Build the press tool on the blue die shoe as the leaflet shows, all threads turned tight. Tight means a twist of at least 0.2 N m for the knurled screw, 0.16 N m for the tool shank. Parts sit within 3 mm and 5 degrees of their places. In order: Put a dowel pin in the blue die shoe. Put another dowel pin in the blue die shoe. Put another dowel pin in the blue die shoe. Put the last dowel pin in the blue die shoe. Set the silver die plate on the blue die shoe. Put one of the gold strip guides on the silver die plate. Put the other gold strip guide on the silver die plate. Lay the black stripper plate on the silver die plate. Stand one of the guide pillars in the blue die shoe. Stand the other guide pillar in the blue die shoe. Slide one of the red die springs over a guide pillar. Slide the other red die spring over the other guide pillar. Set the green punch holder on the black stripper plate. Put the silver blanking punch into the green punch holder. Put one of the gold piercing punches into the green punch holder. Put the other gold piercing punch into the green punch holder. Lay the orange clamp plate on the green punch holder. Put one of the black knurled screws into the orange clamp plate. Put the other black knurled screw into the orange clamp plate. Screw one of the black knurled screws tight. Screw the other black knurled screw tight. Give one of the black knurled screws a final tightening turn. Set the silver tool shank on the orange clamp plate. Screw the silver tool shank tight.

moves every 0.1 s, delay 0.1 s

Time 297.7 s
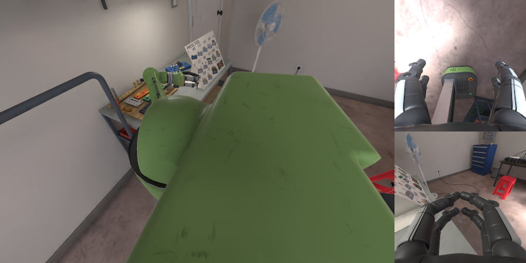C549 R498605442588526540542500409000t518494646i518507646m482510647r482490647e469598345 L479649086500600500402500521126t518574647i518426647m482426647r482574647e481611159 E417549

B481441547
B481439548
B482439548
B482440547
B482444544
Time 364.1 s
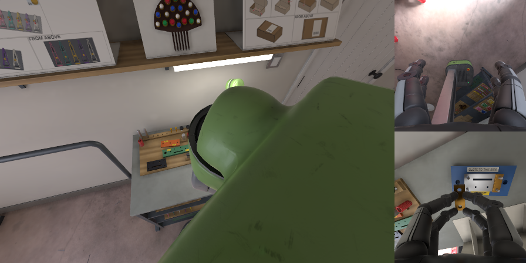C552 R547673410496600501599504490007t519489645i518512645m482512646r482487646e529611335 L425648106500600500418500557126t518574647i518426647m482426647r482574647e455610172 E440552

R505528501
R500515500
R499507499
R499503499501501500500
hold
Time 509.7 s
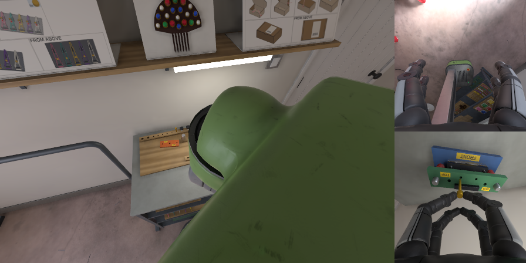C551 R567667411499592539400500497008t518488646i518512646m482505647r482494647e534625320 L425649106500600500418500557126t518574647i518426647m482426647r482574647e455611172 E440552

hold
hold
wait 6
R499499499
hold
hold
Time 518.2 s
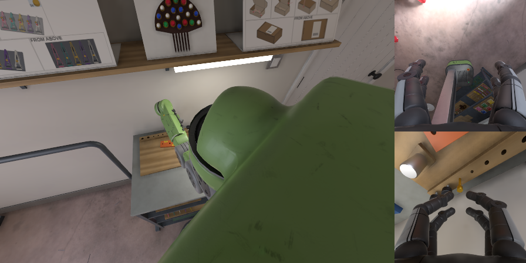C551 R463685412512592537405500531022t518481647i518519647m482519646r482481647e491627321 L425649106500600500418500557126t518574647i518426647m482426647r482574647e456611172 E440552

hold
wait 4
R502500500
hold
hold
hold
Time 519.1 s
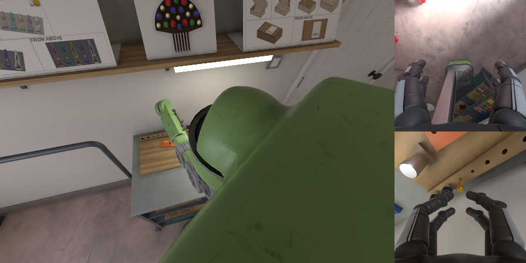C552 R463686412512592537405500531022t518481647i518519647m482519646r482481647e491627321 L425649106500600500418500557126t518574647i518426647m482426647r482574647e456611172 E440552

R501503500
R501508500501501500500
R501510500
R501509499
R501505499
hold
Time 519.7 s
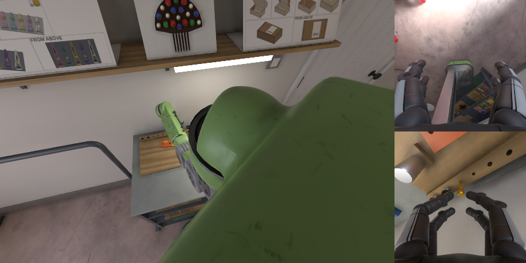C552 R463690412513592537405500532022t518481647i518519647m482519646r482481647e491628321 L425649106500600500418500557126t518574647i518426647m482426647r482574647e456611172 E440552

hold
Rt500503500i500497500m500498500r500504499
Rt500505500i500495500m500496500r500506499
Rt500505500i500495500r500506500
Rt500505500i500495500m500496500r500505500
Rt500505500i500495500m500496500r500505500
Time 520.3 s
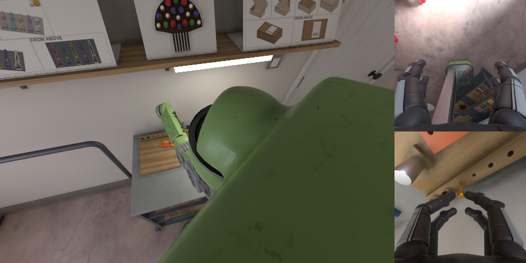C551 R463690412513592537405500532014t518485647i518515647m482516646r482486646e491628321 L425649106500600500418500557126t518574647i518426647m482426647r482574647e456611172 E440552

Rt500505500i500495500m500496500r500505500
Rt500500499i500500499m500496500r500505500
Rt500499499i500500499m500496500r500505500
Rm500496500r500505500
Rm500496500
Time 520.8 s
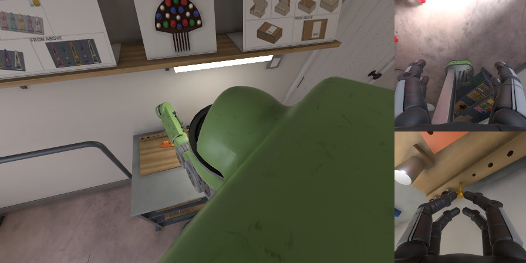C551 R463690412513592537405500532011t518487647i518514647m482511646r482492647e491628321 L425649106500600500418500557126t518574647i518426647m482426647r482574647e456611172 E440552

Rm500495500
Rm500495500
Rt500503499i500495498m500496498r500505497
Rt500506498i500490497m500492496r500510495
Rt500509497i500487495m500488494r500514493
R500498500
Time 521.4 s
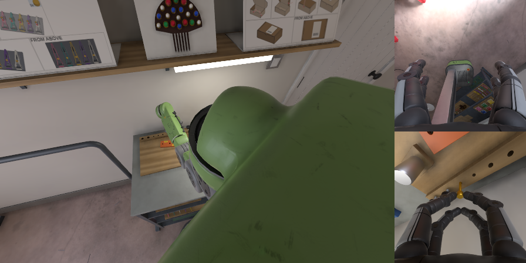C552 R463690412513592537405500532010t518487646i518513646m482508647r482495647e491628321 L425649106500600500418500557126t518574647i518426647m482426647r482574647e456611172 E440552

R500496500r500513494
R501492500r500513494
R501489499m500488494
R501487499
R501488499
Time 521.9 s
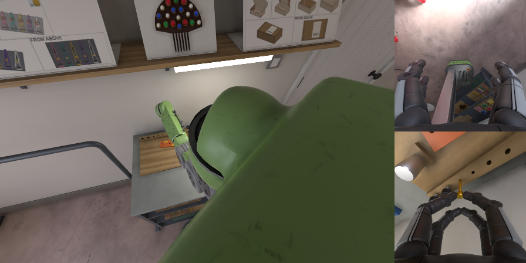C552 R463687412512592537405500532008t518488646i518512646m482507646r482496646e491628320 L425649106500600500418500557126t518574647i518426647m482426647r482574647e456611172 E440552

R501492499
hold
hold
hold
R503490499
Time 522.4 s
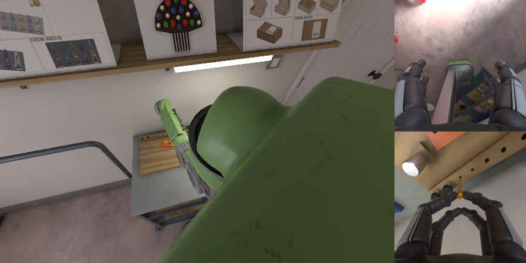C552 R463684412513592537405500532008t518488646i518512646m482507646r482496646e491627320 L425649106500600500418500557126t518574647i518426647m482426647r482574647e456611172 E440552

R507480498500499500500
R519472495500498500500
R532470491500497500500
R543475488500496499500
R549482487499495499500
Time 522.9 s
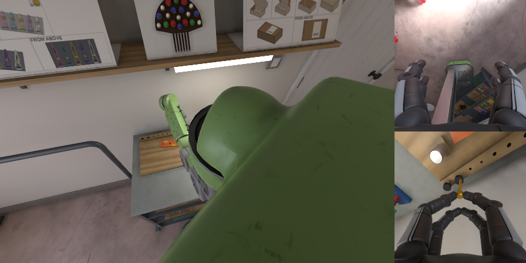C552 R473672410511592538404500528008t518488646i518512646m482507646r482496646e496629317 L426649106500600500418500557126t518574647i518426647m482426647r482574647e456611172 E440552

R552488487499494499500
R553492487500494499500
R554494489500495499500
R554493492499495499500
R554493496499495499500
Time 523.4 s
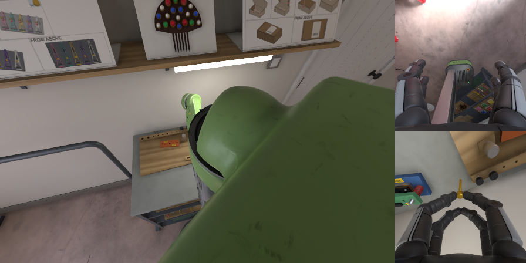C551 R500667403508592539402501518008t518488646i518512646m482507646r482496646e507633308 L425649106500600500418500557126t518574647i518426647m482426647r482574647e456611172 E440552

R554493500500494499500
R554494503500494499500
R553493506500495499500
R552493509500495499500
R552494511500495499500
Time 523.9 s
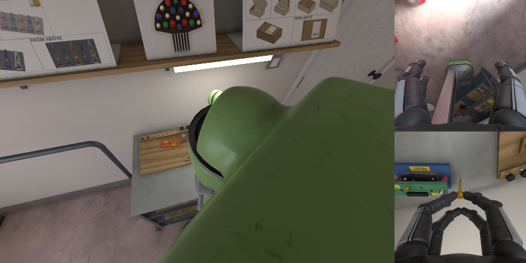C551 R526664404504592539400501508008t518488646i518512646m482507646r482496646e516632308 L425649106500600500418500557126t518574647i518426647m482426647r482574647e456611172 E440552

R553496512501495499500
R551499512501495499500
R543505510500496499500
R533510507500497499500
R519510504501498499500
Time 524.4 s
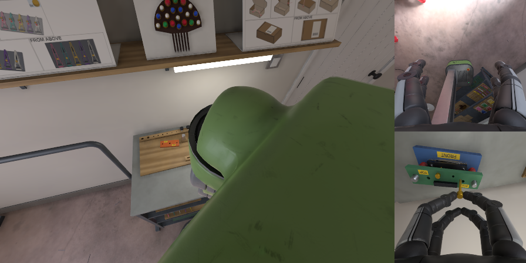C552 R554664411501592540400502498008t518488646i518512646m482507646r482496646e527628316 L425649106500600500418500557126t518574647i518426647m482426647r482574647e455611172 E440552

R507508501
R500505499
R499502499
Rt500509496i500489496
hold
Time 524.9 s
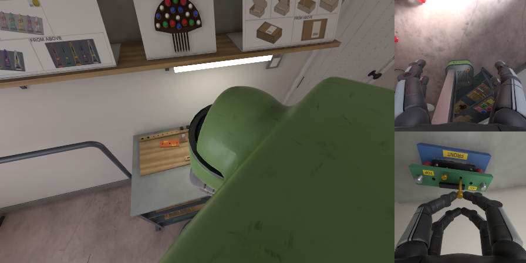C551 R557667412501591540400503496008t518488646i518512646m482507646r482496646e529628317 L425649106500600500418500557126t518574647i518426647m482426647r482574647e455611172 E440552

hold
hold
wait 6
R499499499
hold
hold
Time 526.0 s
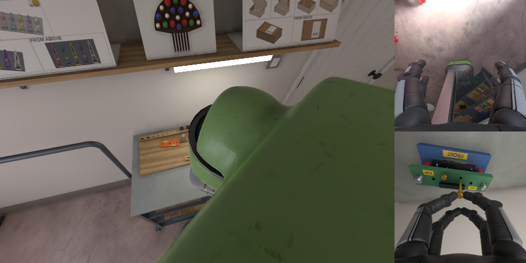C552 R557667412501591540400503496008t518488646i518512646m482507646r482496646e529628317 L425649106500600500418500557126t518574647i518426647m482426647r482574647e455611172 E440552

hold
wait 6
R501502500499500501500
R501504500499500502500
hold
R500501499
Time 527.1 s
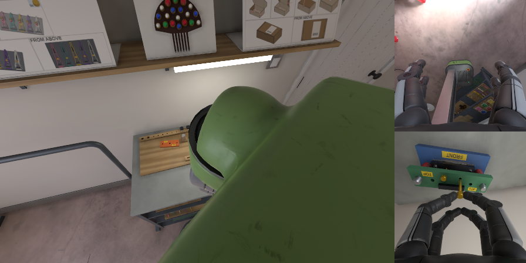C551 R557668412500592539400502496008t518488646i518512646m482507646r482496646e529627318 L425649106500600500418500557126t518574647i518426647m482426647r482574647e455611172 E440552

R500502499
R500503499
R500502500
R500501500
R500501499
